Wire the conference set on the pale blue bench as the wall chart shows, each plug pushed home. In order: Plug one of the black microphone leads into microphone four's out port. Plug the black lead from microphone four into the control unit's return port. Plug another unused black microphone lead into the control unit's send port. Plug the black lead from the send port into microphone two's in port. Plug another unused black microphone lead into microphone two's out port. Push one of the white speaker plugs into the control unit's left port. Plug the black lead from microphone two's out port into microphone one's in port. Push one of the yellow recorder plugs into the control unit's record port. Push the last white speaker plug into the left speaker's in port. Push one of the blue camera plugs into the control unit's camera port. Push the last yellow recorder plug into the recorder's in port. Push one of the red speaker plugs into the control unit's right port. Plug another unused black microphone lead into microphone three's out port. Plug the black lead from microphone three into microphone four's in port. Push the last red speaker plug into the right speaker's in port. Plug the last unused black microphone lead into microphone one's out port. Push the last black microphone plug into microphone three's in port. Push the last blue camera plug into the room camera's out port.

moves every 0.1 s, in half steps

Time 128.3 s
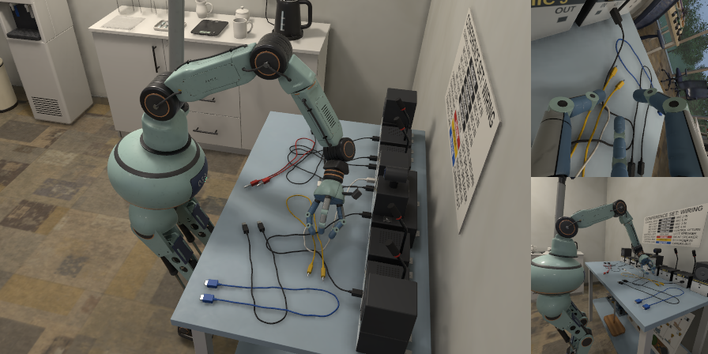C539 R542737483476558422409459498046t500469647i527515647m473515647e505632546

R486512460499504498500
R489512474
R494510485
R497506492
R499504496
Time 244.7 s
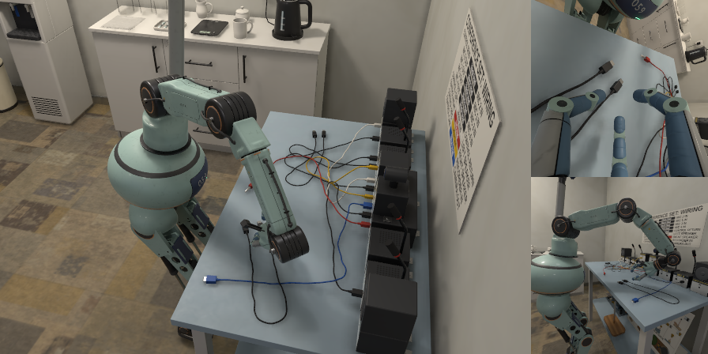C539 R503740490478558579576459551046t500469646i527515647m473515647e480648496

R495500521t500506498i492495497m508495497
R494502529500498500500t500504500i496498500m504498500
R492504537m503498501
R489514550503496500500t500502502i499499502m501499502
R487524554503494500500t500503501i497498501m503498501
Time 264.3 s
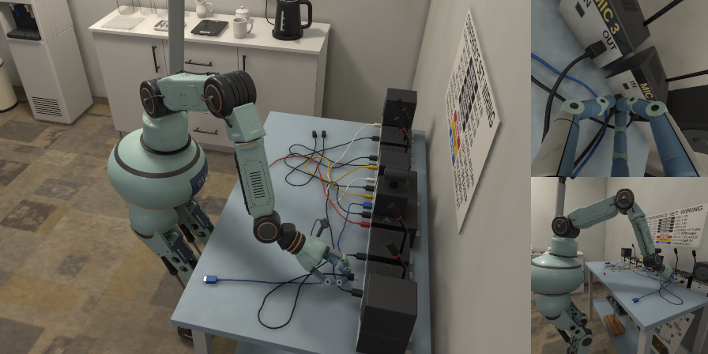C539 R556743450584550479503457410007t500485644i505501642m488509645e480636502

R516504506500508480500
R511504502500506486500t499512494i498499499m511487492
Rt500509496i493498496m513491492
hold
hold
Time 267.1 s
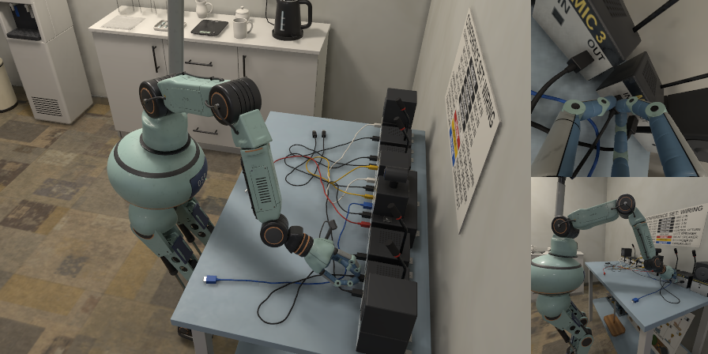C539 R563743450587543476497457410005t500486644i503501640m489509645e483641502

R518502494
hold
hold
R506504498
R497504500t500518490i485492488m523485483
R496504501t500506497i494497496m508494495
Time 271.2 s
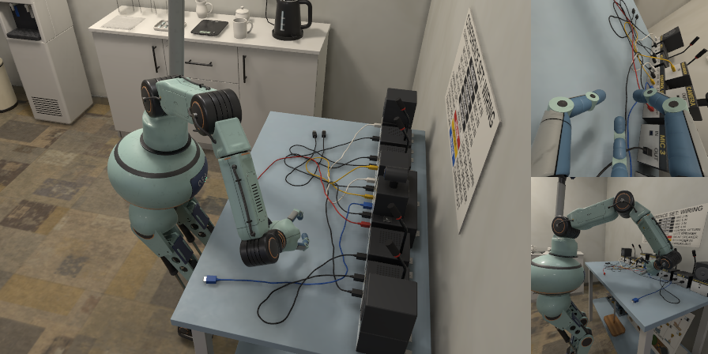C539 R523735486537548580589458485046t500469647i527515647m473516646e472643492

R479502540498444501500
R481500538500444500500
R482500540500444500500
R485500540498444501500
R485498540498446501500
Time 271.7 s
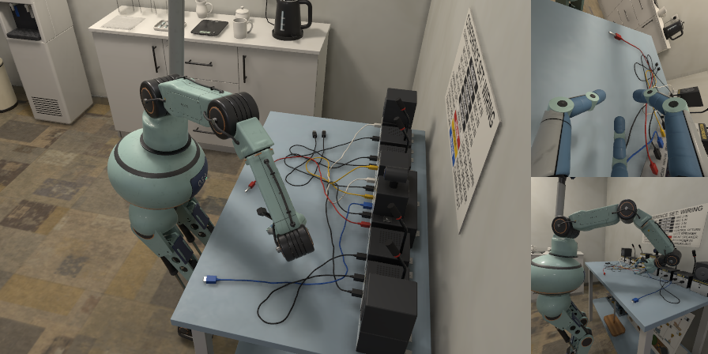C539 R517735497492550586585458532046t500469647i527515647m473516646e482649497

R483498542499446498500
R483500542499444498500
R486500542497444500500
R484498543497444500500
R484498543500444500500
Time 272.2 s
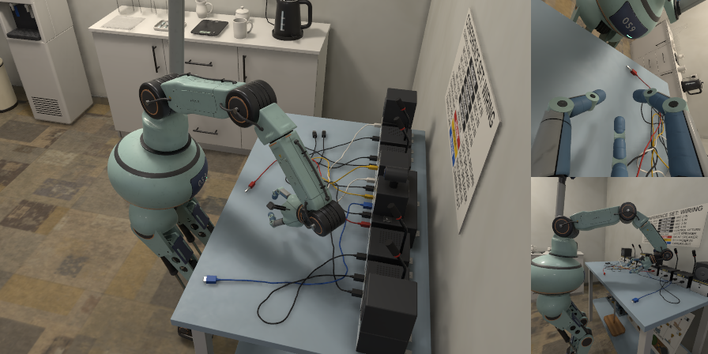C539 R511735508450551570557458571046t500469647i527515647m473516646e492647509

R485500545500446500500
R485500545499446498500
R484498546499444498500
R484498546499446498500
R483500549499444498500
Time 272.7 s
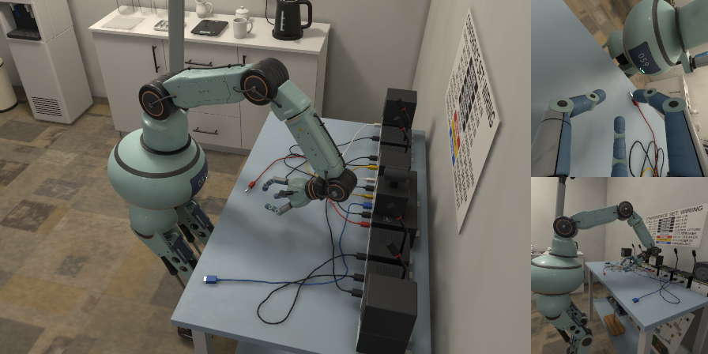C539 R506735520423553536514459590046t500469647i527515647m473516646e501640526

R483498549499444498500
R484498550500446497500
R483498552500446497500
R483500552500446497500
R484500553502446499500
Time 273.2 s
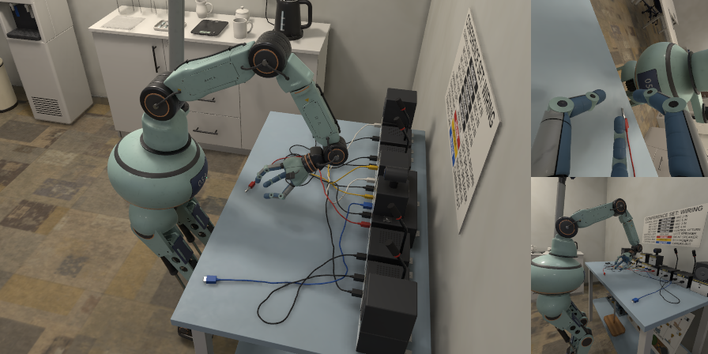C539 R501735533416554493466459585046t500469647i527515647m473516646e504630547

R484498556502446499500
R483498559500446497500
R484498560500446497500
R485498562502446499500
R488500565502446499500
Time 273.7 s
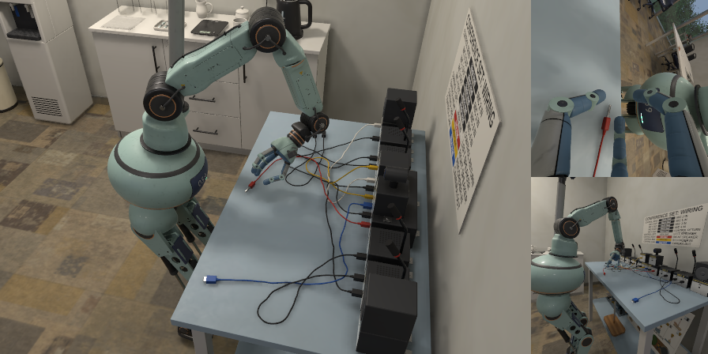C539 R497734549432556453428459556046t500469647i527515647m473516646e502622570

R494500571502446499500
R498500573502448499500
R502502568502456499500
R505508558502464499500
R503516542503476500500
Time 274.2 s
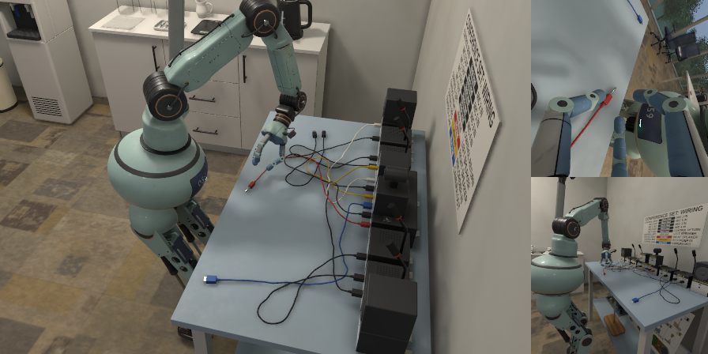C539 R498736566458557430411459521046t500469647i527515647m473516646e496619591

R501522529503486500500
R500514514500492500500
R498504504500498500500
R499500498
hold
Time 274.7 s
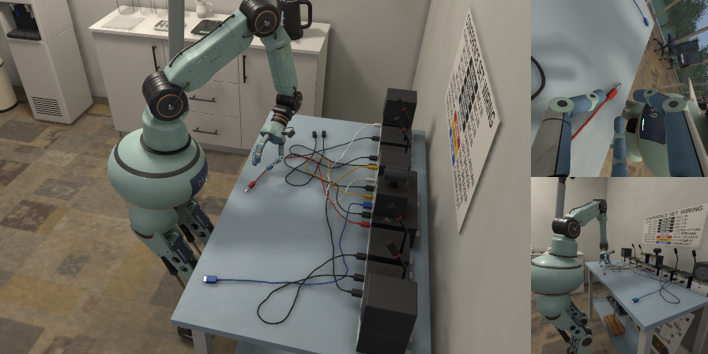C539 R498738568461557428410459516046t500469647i527515647m473516646e496621595

hold
R500502500
R499506498
R497512500
R497510500
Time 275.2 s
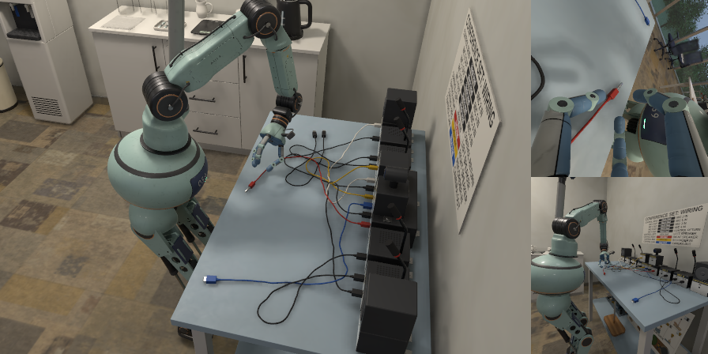C539 R497740568461557428410459517046t500469647i527515647m473516646e497622596

R499506498
hold
hold
hold
R490502490t500502499i497498499m502498499
R479506478t500507498i492495497m508495497
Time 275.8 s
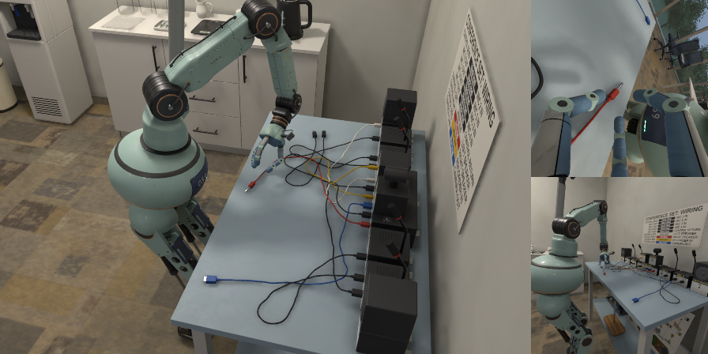C539 R497741567461557428410459516045t500469646i526515647m473515646e497623595

R470512468t500505500i496498500m504498500
R467520464500498500500i497498501
R476530473t500502501i499499501m501500501
R488540487t500504501i497498501m503498501
R497536495t500504500i496498500
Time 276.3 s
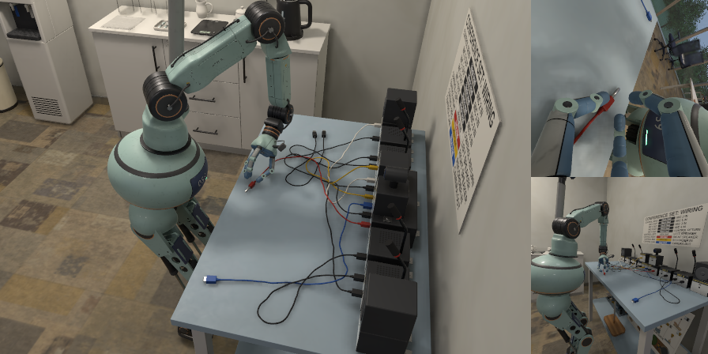C539 R490747560461557428410459516033t500476647i521512647m478513646e500626594

R499530498t500504500m503498500
R500520500i498499499
R501512502t500507498i492495497m508496497
R500514500t500502499i497498499m502498499
R500516500t500505498i492495497m507495497
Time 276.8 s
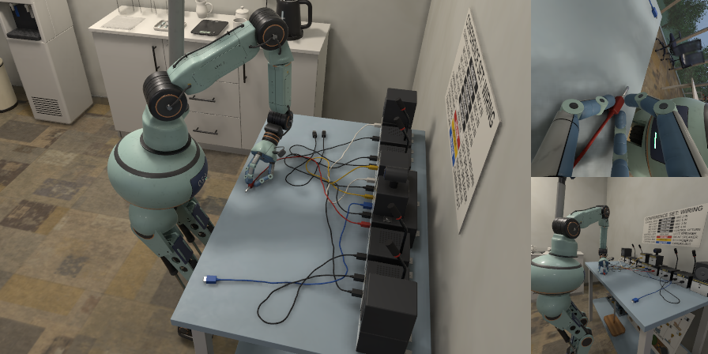C539 R490753560461557427410459516016t500486644i514508645m486510644e503631595

R500512500
Rt500502500i492495496m506492497
R497510500t500505498i488494493m510487493
Rt500505498i489494493m511486492
Rt500507497i488494493m512488492
hold
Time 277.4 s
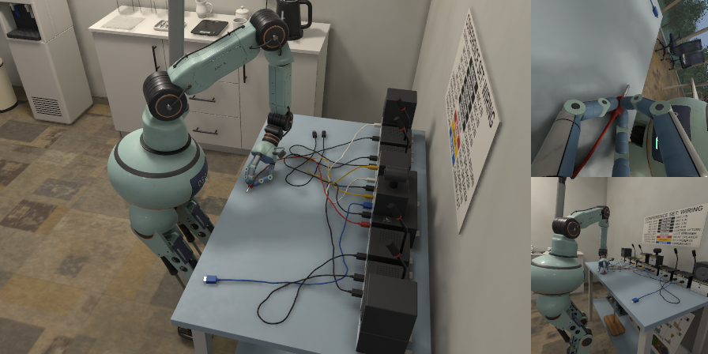C539 R490753560461557427410459516008t500489642i509505643m490511644e503632595

hold
R500492493502502499500t500506498i489494494m510488493
R503474483502508499500t500505499i490495495m509489494
R510460463501522502500t500505498i495497498m509491495
R518458446501534502500t500502499i505503502m503496498
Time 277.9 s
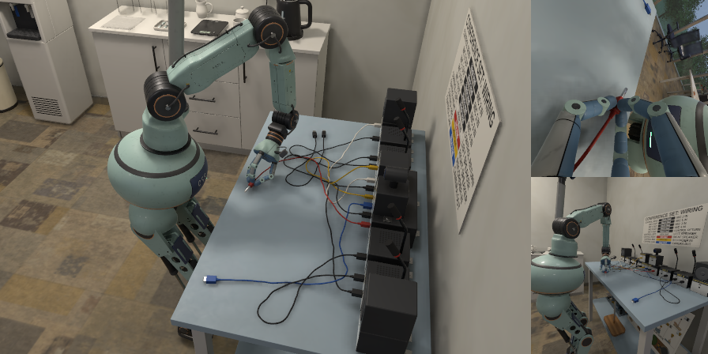C539 R491747554453558433413459526007t500487645i505502642m489509644e502627588

R523464429498546501500t500501499i507504503m501497499
R525472421498554501500t500503498i505503503m502496498
R525478421498556501500t500508496i494497497m507493496
R523484422498556501500t500509496i491495495m508493495
R520490429498554501500t500507497i494497496m506494496
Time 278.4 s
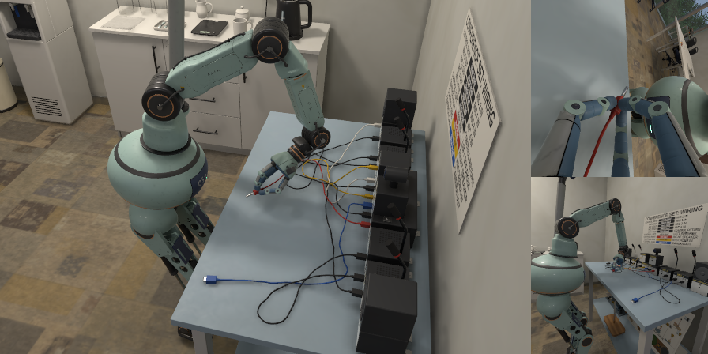C539 R497741534426557465437459566007t500487644i506503642m489510644e505626561

R520492432498554501500t500505498i499500500m505495497
R518492433498556501500t500507496i498499499m508493495
R517494434498556501500t500509495i496497498m510492494
R515496435498556501500
R516496437498556501500t500510495i494496497m512490493
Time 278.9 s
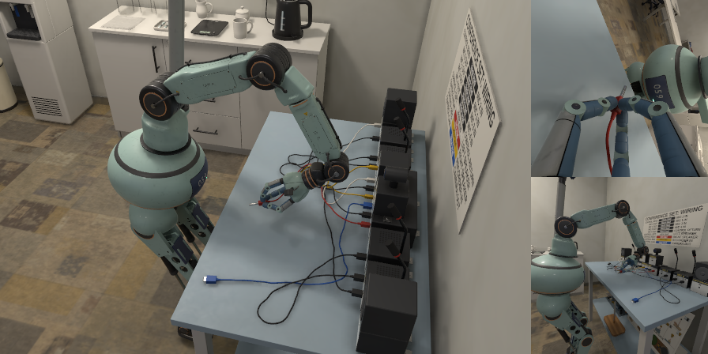C539 R502738517418556507480459589007t500488643i506503642m490511644e504635537

R516498440500554503500t500512494i492495495m514488491
R514498441501556502500t500510495i494496497m511489493
R511498440500558500500t500511494i493495495m513488491
R511500440500556500500t500513493i491494494m515486489
R511500443501554502500t500513494i487493491m517485488
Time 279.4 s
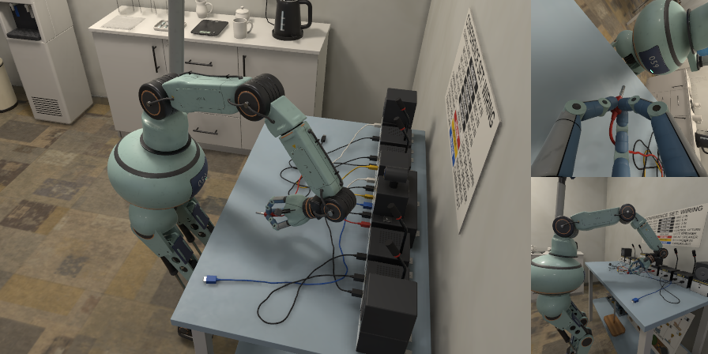C539 R506738502432555548528458587006t500489644i506503642m490511644e498646516

R512500445501558502500
R511500443500558500500
R509502444500558500500i487493491
R510502446500556500500
R512502447500556500500
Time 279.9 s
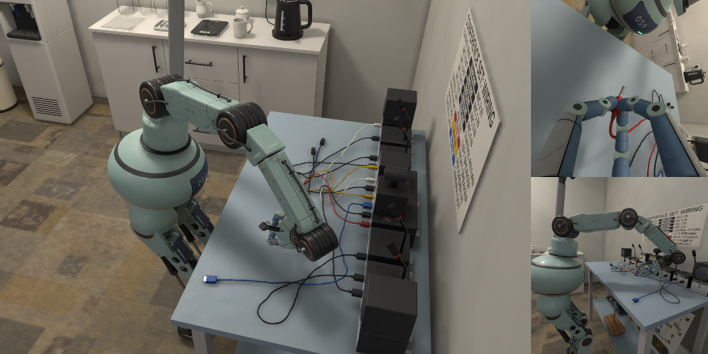C539 R510738487466555577568458560005t500488644i505502642m490511645e487657499

R510500446501558502500
R509502447501558502500
R510502449500558500500
R512502447500558500500
R512502447502558499500
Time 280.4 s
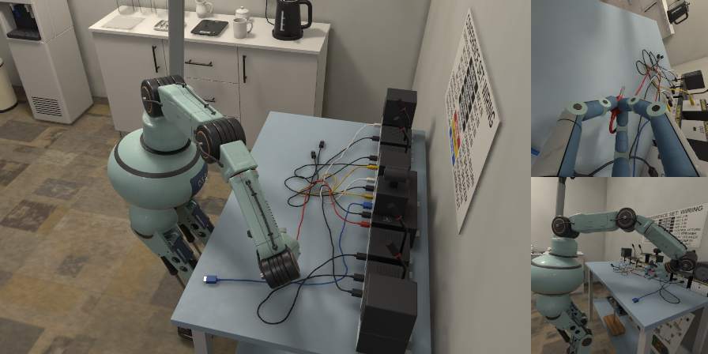C539 R514738473510553584589458516005t500488644i505502642m490511645e474661488

R513502449502558499500
R513502449500558500500
R514502448499558498500t500514492i486493490m517485487
R516502447499558498500
R516502447500558500500
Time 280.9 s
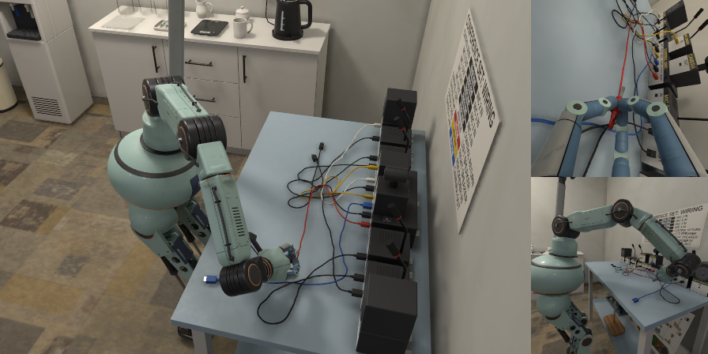C539 R519738458552552567584457467005t500488645i505502642m490510645e463656483

R516502447500558500500
R518502446500558500500
R519504444500556500500
R521502440497556500500
R523504439497558500500
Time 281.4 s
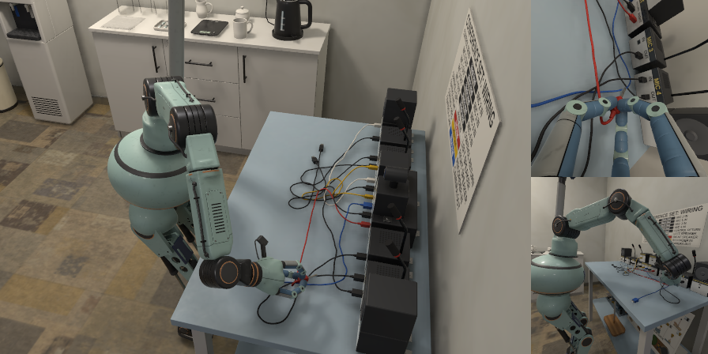C539 R525738441580552531555457429005t500488645i504502642m490510645e459648483

R528504436500558500500t500515492i488493491
R534508434500558500500
R537508432497556500500
R541508436497548500500
R541510444498540501500
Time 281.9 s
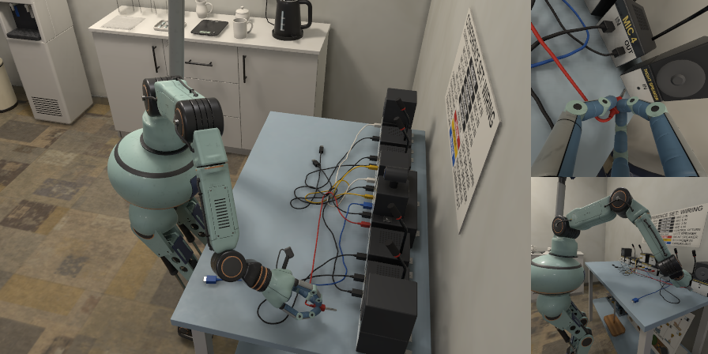C539 R535740422585551490515457411004t500487645i504502641m490509645e462645486

R539512458498530501500
R533512471497518500500t500516491i489494493m519488488
R526508481499508498500
R517506490
R509502496t500511494i496497497m511490493
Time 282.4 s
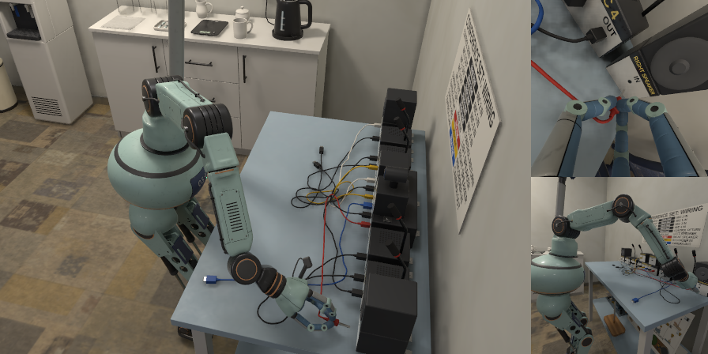C539 R542742416584551480504457410004t500487645i504501642m491510645e467650487

R503500498497502500500
R500500500
R500500500500500500500t500512494m510490493
hold
hold
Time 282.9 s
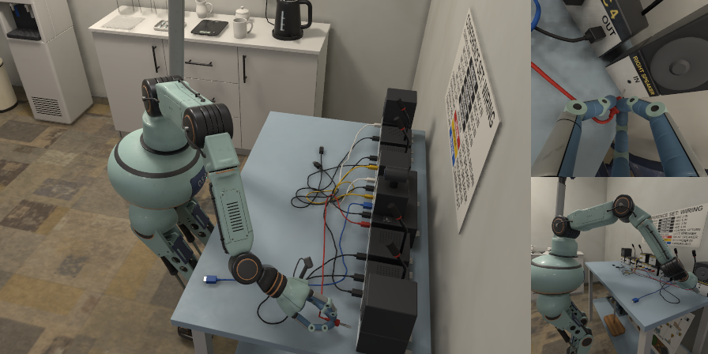C539 R542742416584550479503457410005t500487646i504501642m491510645e467650487

hold
R502500499
hold
R502502499
hold
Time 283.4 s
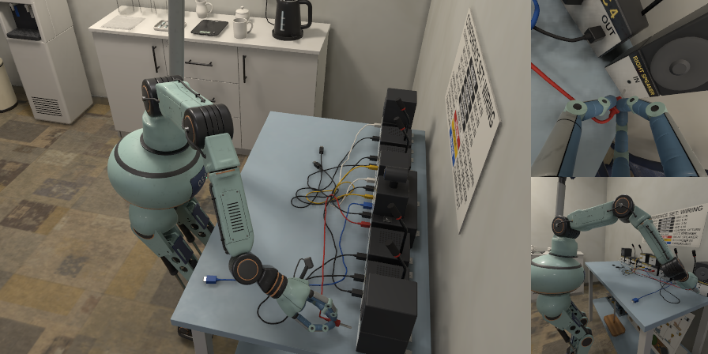C539 R542743415584550479503457410005t500487646i504501642m491510645e467650487

hold
Rt500513493m509489493
Ri495497497m510489493
Rt500515491i493495495m512487491
Rt500514493i495497497m510489493
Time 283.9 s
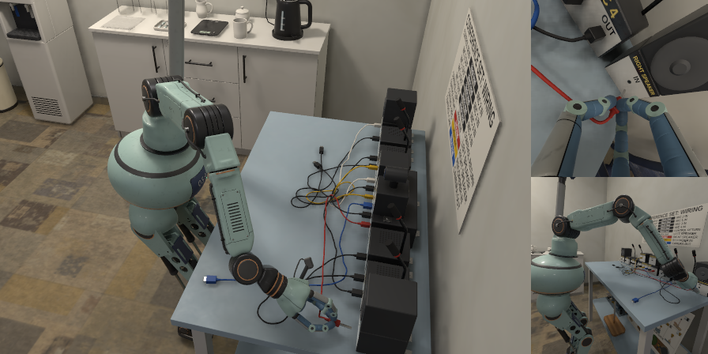C539 R542743415584550479503457410004t500487645i504501642m491509645e467650487

hold
Rt500513493
Ri496497498m509489494
hold
Ri496497497m509488493
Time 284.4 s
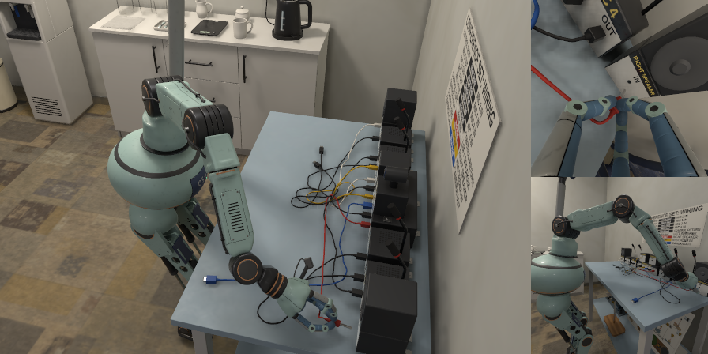C539 R542743415584550479503457410005t500487646i504501642m490509645e467650487

Ri497497497m509489493
Rm510489493
hold
Rt500514492i496497498
Ri497498498m509489493
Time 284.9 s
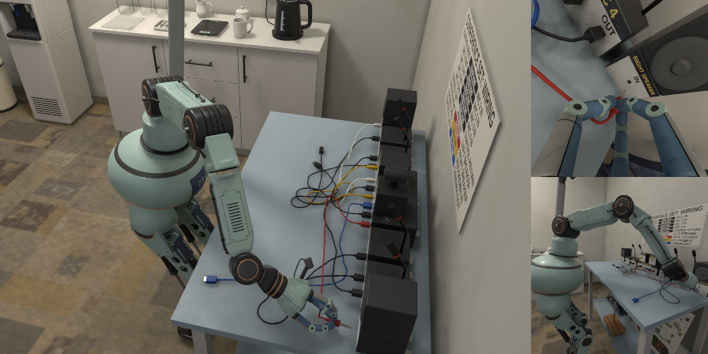C539 R542743415584550479503457410005t500487646i504501642m490509645e467650487

Ri495497497m511488492
Ri497498498m509488493
R502500499
R504500499500498490500
R508502501500496480500
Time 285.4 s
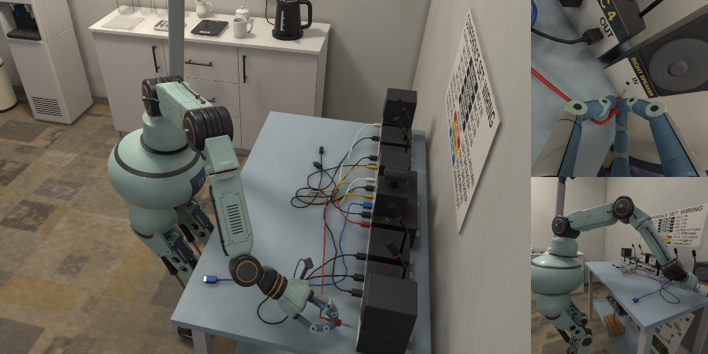C539 R543743416586546480502457410004t500487646i504501642m490509645e467651486

R508506501503494476500i496497498m510488493
R509504499502494479500t500516491i494496497m512486491
R504502499501498487500t500518489i492495495m514485489
Rt500516491i495496496m512486491
Rt500514492i498498498m509488493
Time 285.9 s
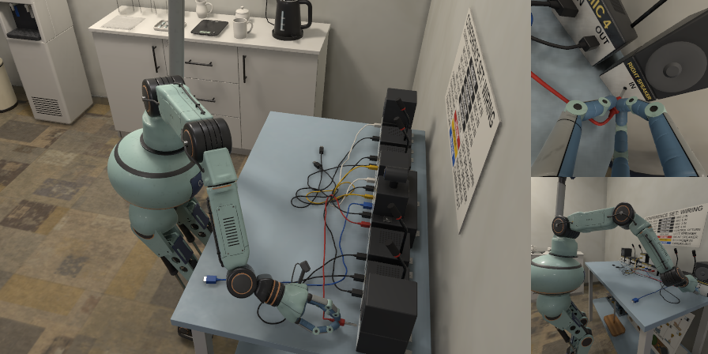C539 R545743416592536482499457410004t500487646i504501642m490509645e466659484

R500500500500498500500
hold
hold
R502500499
R506500498
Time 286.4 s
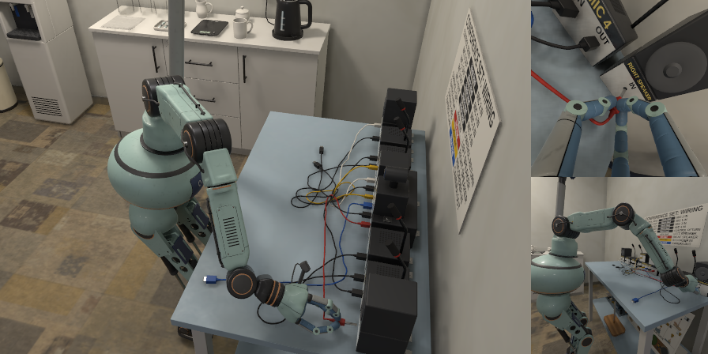C539 R545743416592536483500458409004t500487646i504501642m490509645e466659484

R510500497
R512500496
R510500497
R510500497
R512500496
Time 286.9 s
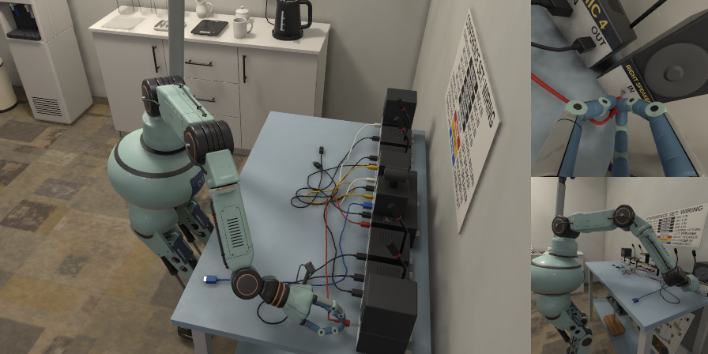C539 R548743415592536483500458409004t500487646i504501642m490509645e467661485

R512500496
R510500497i499498499
R513500498t499516491i497497498m511486492
R513500498t499518489i493495496m514485489
Rt499519488i492495495m515484488
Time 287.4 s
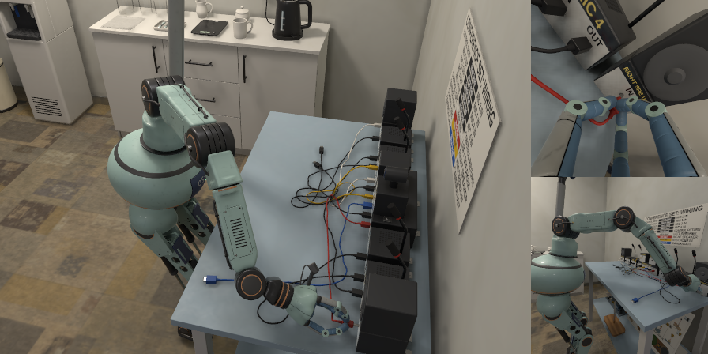C539 R550743414592536483500458409004t500487645i503501642m490509645e468662485

R504500499i493495495
hold
Rt499518489
Rt499522486i489493492m520482484
R502500499t499523485i488492491m521481483
Rt499523485
R508500497t499523485
R512500496t499523485
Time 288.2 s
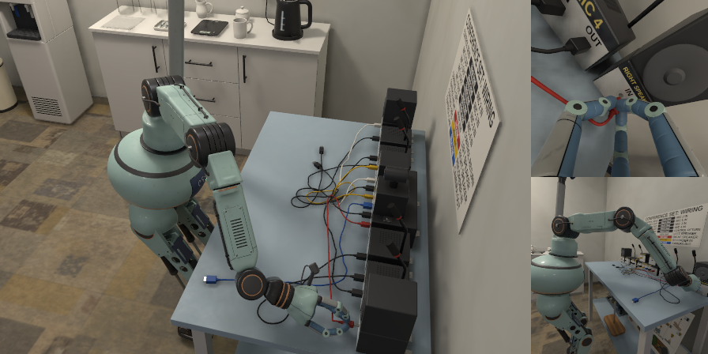C539 R550743414592536483500458409003t500488645i503500641m490509645e468662485

R515502497
R519502496
R523502494
R524502495
R525502494t500520488i484492487m523484482
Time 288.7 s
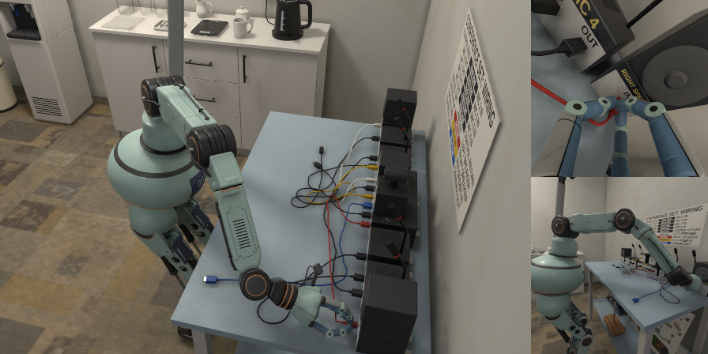C539 R553743414592536483500458409003t500487645i503500641m490509645e469664485

R521502495
hold
hold
R504502499
R498500501t500516492i487494491m518488488
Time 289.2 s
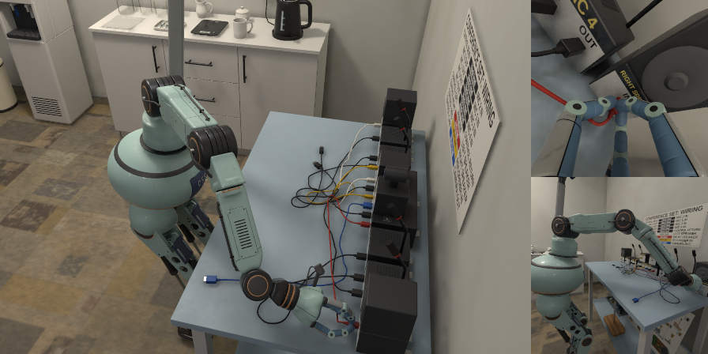C539 R554743414592536483500458409003t500487645i503500641m490509644e469665485

R497500502t500505498i495498497m506495497
Rt500499500i501500500m499500500
Rt500497500i503501500m497501500
Rt500495500i505502500m496502500
Rt500493500i513508503m493502501
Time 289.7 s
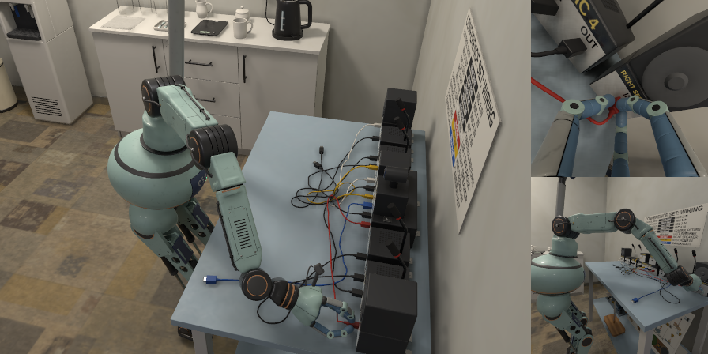C539 R553743414592536483500458409011t500482646i506501641m487511645e469664485

Rt500493500i512509504m492502501
Rt500497500i510508504m495500501
R499500498t500497501i507505503m496501501
R494498499i505503502
R488494504t500495500i506504501m496502500
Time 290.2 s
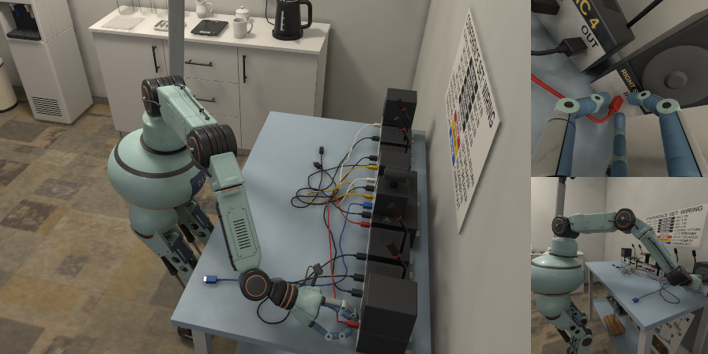C539 R552742414592536483500457409031t500476647i519511646m480512647e469664485

R479488505t500496500m496502500
R473486507
R483490504i502501500
hold
R500500500
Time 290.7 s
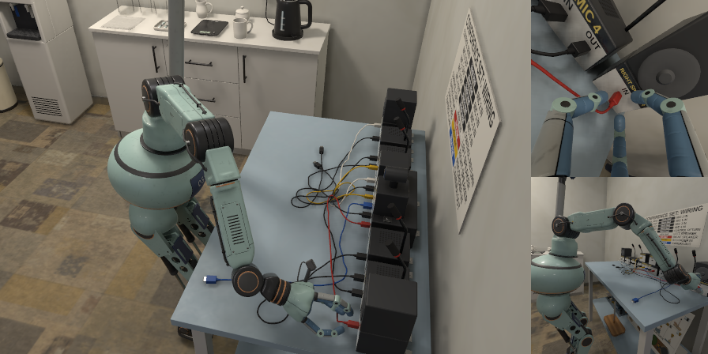C539 R548740415592536483500457409039t500473647i524514647m476514647e467659485

hold
R498498504t500496500i503502500m497501500
R490492514503498505500
R483488527505496511500t500497500
R481490548508492519500m499501500
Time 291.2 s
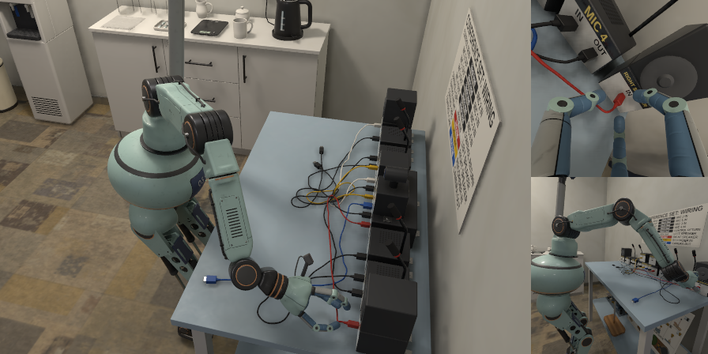C539 R546739419590541486504460408046t500469647i526515647m473515647e467654486

R485496572512488531500
R486504591513488542500
R481506604512486551500
R471504604507486554500
R462500598499488557500
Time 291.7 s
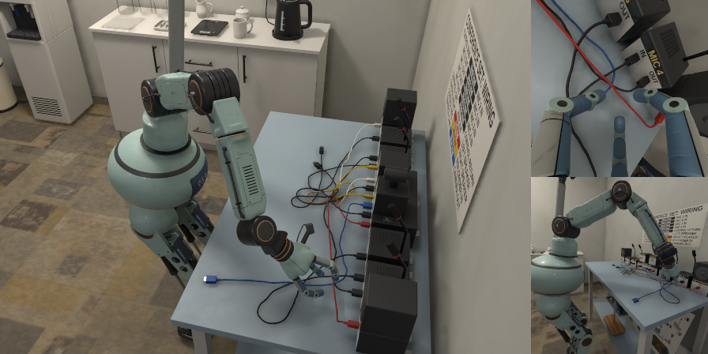C539 R539741445566575499527475407046t500469647i527516647m473516647e471632497

R458494582488490555500
R457486567480490551500
R464480550473490544500
R478474535467488536500
R497468524461486525500
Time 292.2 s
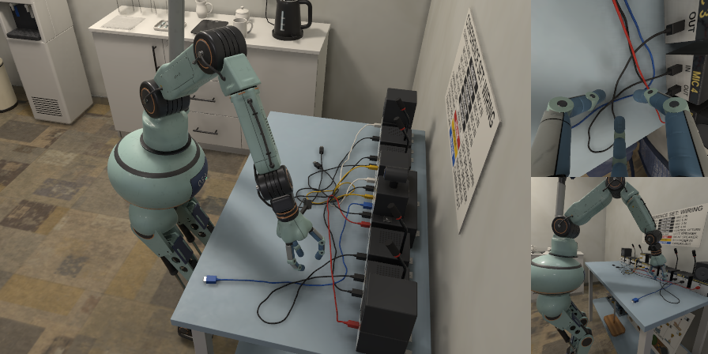C539 R530736459533593483546468417046t500469647i527516647m473516647e474614515

R516462518459482515500
R533460518464480504500
R543464519470482497500
R556464526471478491500
R572462542474472484500
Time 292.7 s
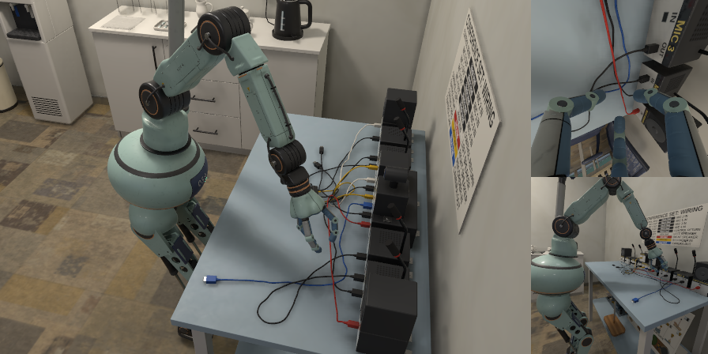C539 R541725465539583461559445441046t500469647i527516647m473516647e476606527

R584462558478468479500
R586466571485466476500
R581472579494464477500
R575478584498464480500
R567484590503466480500
